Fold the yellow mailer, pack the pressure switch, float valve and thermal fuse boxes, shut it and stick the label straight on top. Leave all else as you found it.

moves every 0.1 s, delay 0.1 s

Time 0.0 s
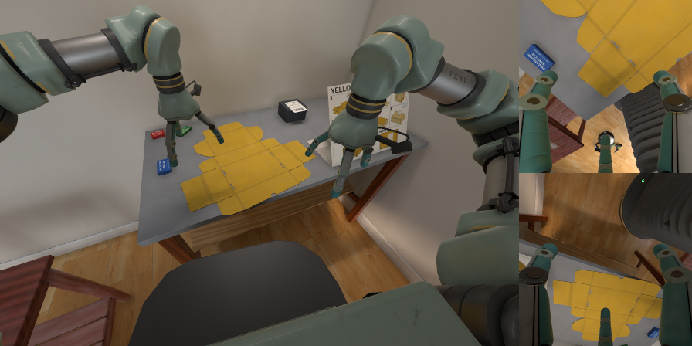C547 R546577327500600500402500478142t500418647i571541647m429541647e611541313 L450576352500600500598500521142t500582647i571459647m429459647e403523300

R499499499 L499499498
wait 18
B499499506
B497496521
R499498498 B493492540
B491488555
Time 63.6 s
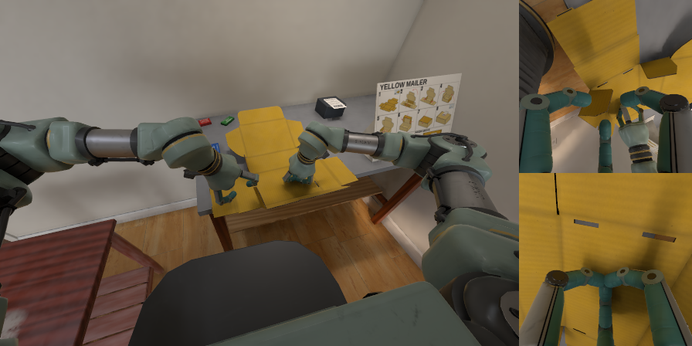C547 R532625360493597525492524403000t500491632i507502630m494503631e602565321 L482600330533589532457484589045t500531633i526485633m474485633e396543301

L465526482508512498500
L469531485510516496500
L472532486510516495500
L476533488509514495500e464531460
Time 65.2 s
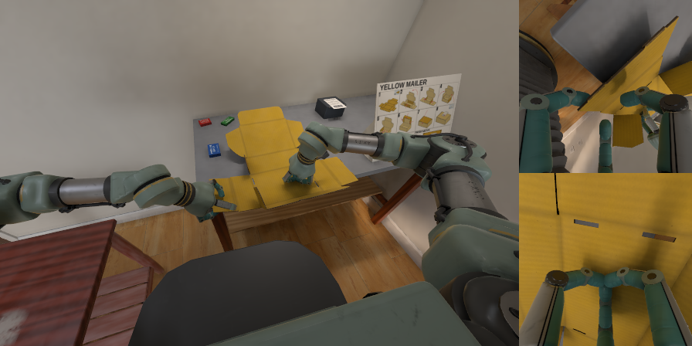C547 R532625360493597525492524403000t500491632i507502630m494503631e602565321 L471616328544583534480473594045t500531633i527485633m474485633e378560287

Ri499501501 L518459506496498503500e520464519
L522461507496498503500i499500499
L526463508497497503500
L530467509496497503500
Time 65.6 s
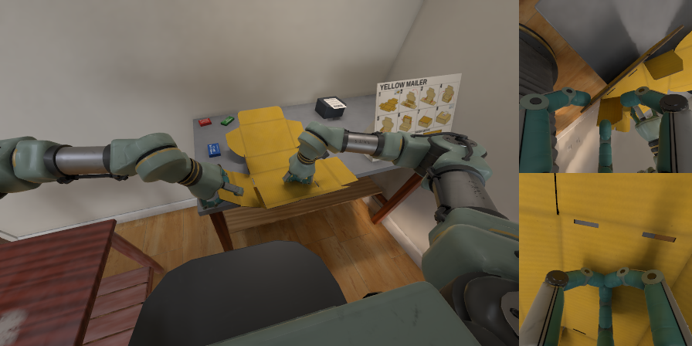C547 R532625360494597525491524403000t500491632i507502630m494504631e602565321 L477602330541586531478476595045t500531633i527485633m474485633e384547293

Rm502500500 L533470510496497504500
L537475512496497504500i498500499
L539480512496497505500
L541485513496497504500i498501499
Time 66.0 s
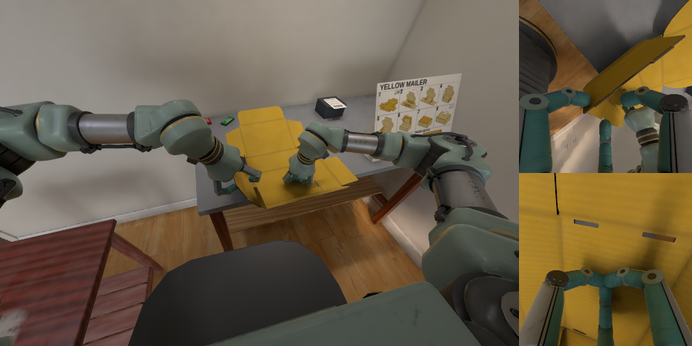C547 R532625360494597525491524403000t500491632i507502630m494503631e602564321 L489592333536589529475479595045t500531633i527484633m474485633e397538301

L541489513497497504500i498501499
L542493513497497504500
L540497512498497504500
L529499508
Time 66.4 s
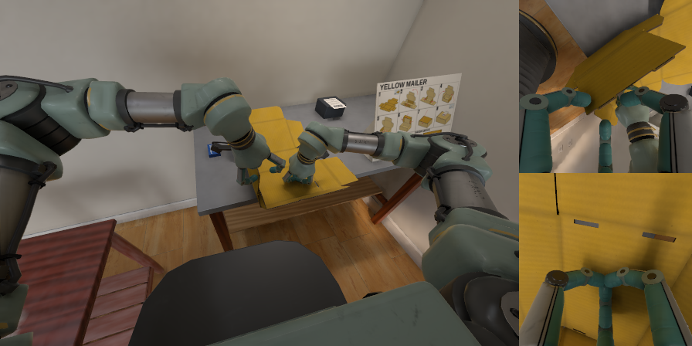C547 R532625360493597525491524403000t500491632i507502630m494503631e602565321 L505589338529592525473482595045t500531633i527485632m474485633e419532309

L511500503i498501500
L485500495501501498500
L464501489503502496500i498500500
L451503484504503495500e441508481
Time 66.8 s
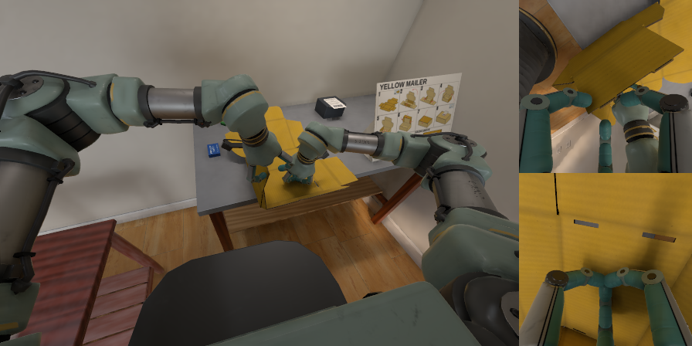C547 R532625360493597525491524403000t500491632i507502630m494503631e601564321 L503589338530592526473482595044t500531633i525486632m474485633e417532309

L447505483504503495500
L449505483504504495500
L450504483503503496500
L452495484503503496500i501500500
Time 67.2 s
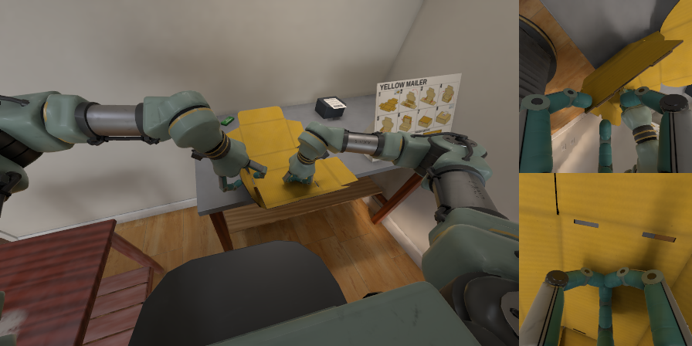C547 R532625360493597525492524403000t500491632i507502630m494503631e602565321 L488591333536589529475479595044t500531633i525485632m474485633e401535303

L455487485502502497500
L469486490
hold
hold
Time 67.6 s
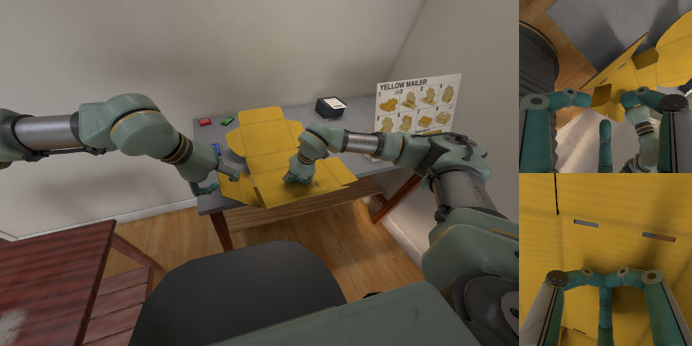C547 R532625360493597525492524403000t500491632i507502630m494503631e602565321 L474588329540587531477477595044t500531633i526485632m474485633e384537291

L501499500
hold
L503500501500500501500t500498500i497502500m504502500
L518504510498501504500t500497500i496502500m504503500
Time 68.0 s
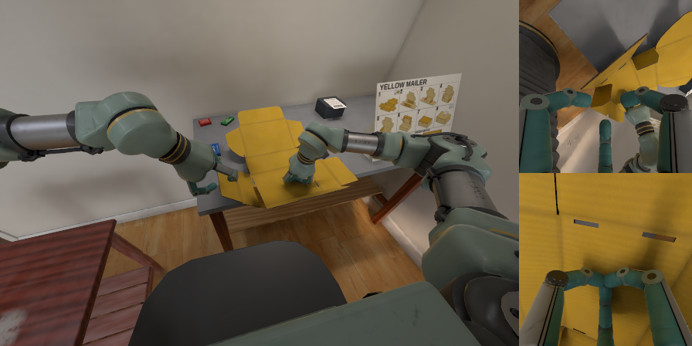C547 R532625360493597525492524403000t500491632i507502630m494503631e602565321 L474588329539587530477478595044t500531633i526485632m474485633e384537291

L537509521496503508500m504503500
L552513529494504511500t500495500i496502500m504503500
L557514532494504512500t500495500i496502500m505503500e577489542
L556514531494504512500i496502500e579490535
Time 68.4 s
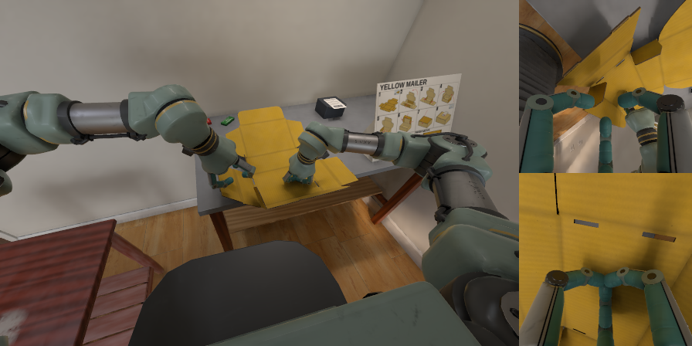C547 R532625360493597525492524403000t500491632i507502630m494503631e602565321 L486591336532592524482481596034t500526632i521487632m479488633e397535300

L554515531494504511500t500497500i496502500m505502500
L546524529495503508500t500497500i496503500m505502500
L538535527t500496500i496503500m505503500
L525544521t500496500i496503500m505503500
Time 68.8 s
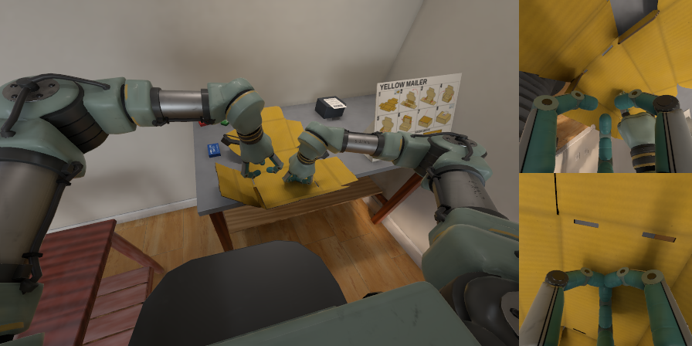C547 R532625360493597525491524403000t500491632i507502630m494503631e601564321 L505600347521597516489486598022t500521633i516491632m485491633e428535312

L516549515501500500500t500496500i496502500m505503500
L507551508501500500500t500496500i496502500m505503500
L503550503t500496500i496502500m505503500
L500539500t500495500i496502500m505503499
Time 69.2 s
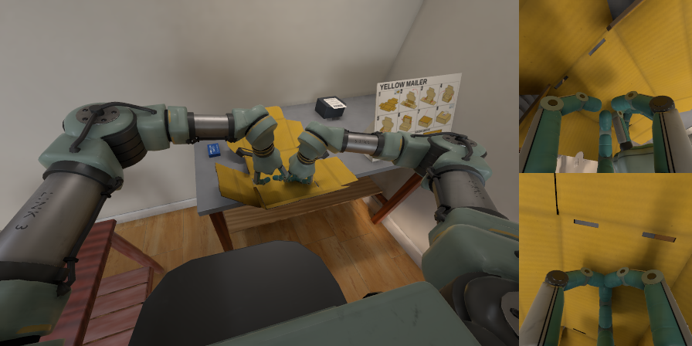C547 R532625360493597525491524403000t500491632i507502630m494503631e601564321 L509618351520597516489486598011t500516633i512493632m491495633e434547314

L500526499t500495500i496502500m505503499
L499517499t500495500i496502500m504503500
R501504499 L499514499t500495500i496503500m503502500
R501488499t500496500i505504502m496504501 L499510499t500495500i496503500
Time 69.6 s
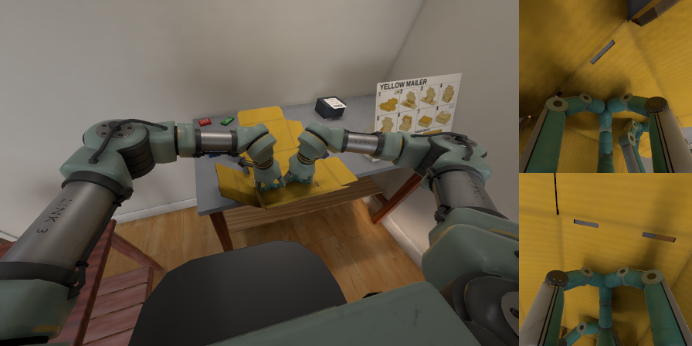C547 R532625360493597525492524403000t500491632i507502630m494503631e601565321 L510625351520597516489486598001t500511633i508496632m495498633e435552315

R502469499t500486502i515510503m486510502 Lt500495499
R503448501t500479502i520513502m480513501 Lt500496499i499500501m502500499
R505439502500500501500t500481502i517510501m482510501 Lt500497498i498501499m506502497
R508444505499502503500i510506500
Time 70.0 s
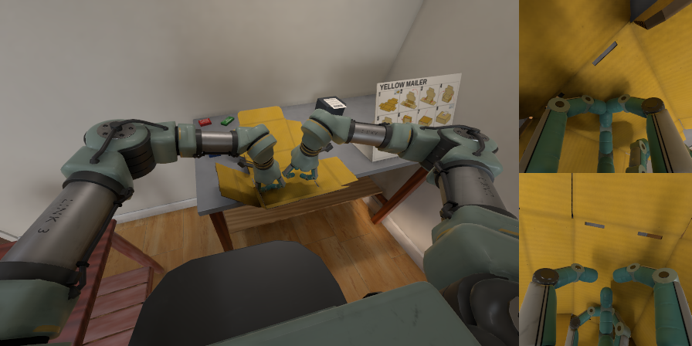C547 R533614360493597525492524403032t500476634i521512633m480513633e602560321 L509625351519597516489486598000t500509634i506496632m494497634e435552315

R511457509497504505500t500496500
R514476515494508509500t500500499i501501500m499500500 Lm505503497
R516492520492510512500 Li498501499
R517502523491513515500t500501499i499500500 Lm504502497
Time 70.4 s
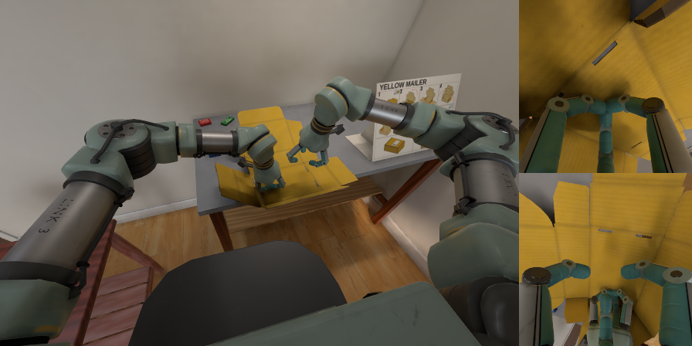C547 R538601365486597520482518403047t500469633i528516633m473516633e606553319 L509625351519597516489486598000t500509634i507496632m494497634e435552315

R518506524491513515500 Li499501499
R518506523491513516500i499499500m501499500 Lt500497498
R518506523491513515500
R518506523491514516500
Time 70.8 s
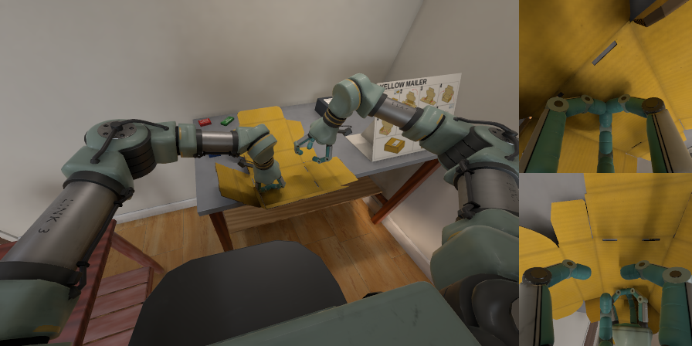C547 R543603373470595513465502406045t500470633i527515633m474516633e609558316 L509625351519597516489486598000t500509633i507496631m494497633e435552315

R517506523491514515500 Lt500497498
R518506523491514516500
R518506523491513515500
R518506523491513515500
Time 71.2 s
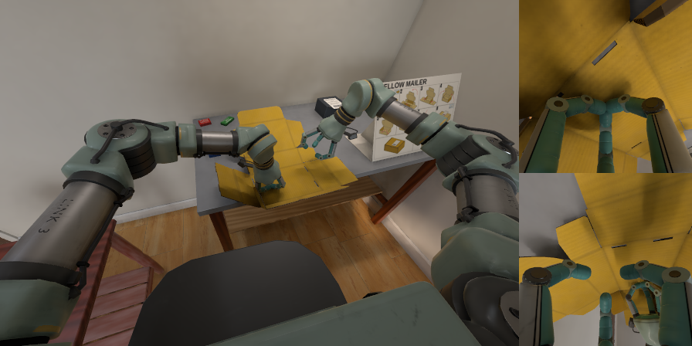C547 R549605381454589509452483414045t500470633i526515633m474515633e610562315 L509625351519597516489486598000t500509633i507496631m494497633e435552315

R517506523491513515500
R517506523492513516500
R517506522492513516500 Lm503503497
R517506522491513515500
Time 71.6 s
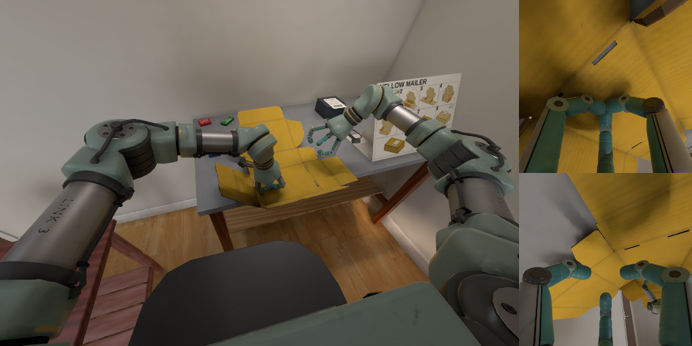C547 R555607389439579508444465425045t500470633i526515633m474515633e608566316 L509625351519597516489486598000t500509633i507496631m494497633e435552315

R516506520491513514500
R511504514494509510500 Li499501500
Lt500498498m503502498
hold
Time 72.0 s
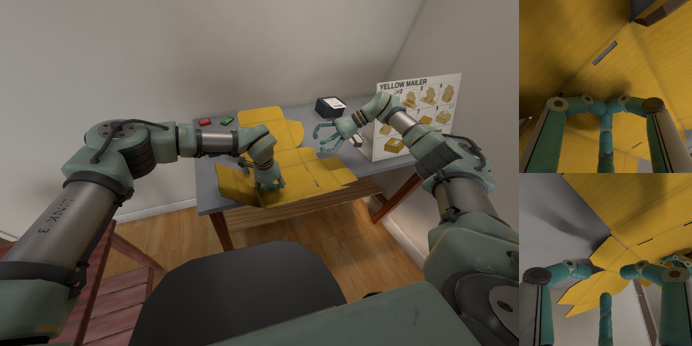C547 R560609395430571509442451435045t500470633i526515633m474515633e604568319 L509625351519597516489486598000t500509633i507496631m494498633e435552315

R499499499
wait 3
R499499500 Lm503501498
R499500501
Li500501500
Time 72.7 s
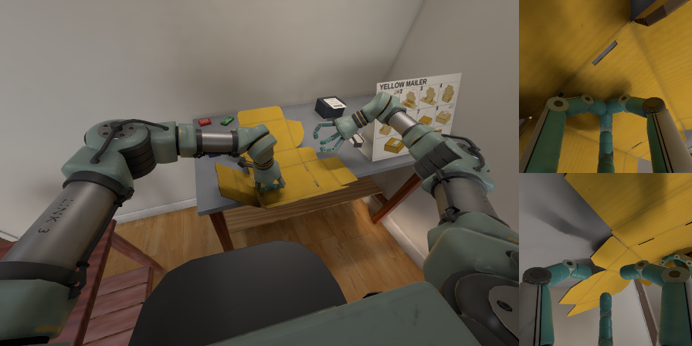C547 R560609395430571509442451435045t500470633i526515633m474515633e604568319 L509625351519597516489486598000t500509633i507496630m494498633e435552315

hold
hold
R494509502
R490520505
R486529508
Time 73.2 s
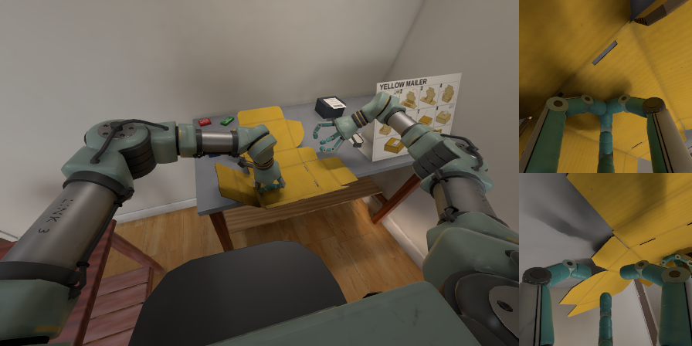C547 R559609395430571510442451435045t500470633i526515633m474515633e603568319 L509625351519597516489486598000t500509633i507496630m494498632e435552315

R485528508
R477519501 Lt500499498
R470508493 Lm503501498
R475493486503502497500 L500507500t500499499
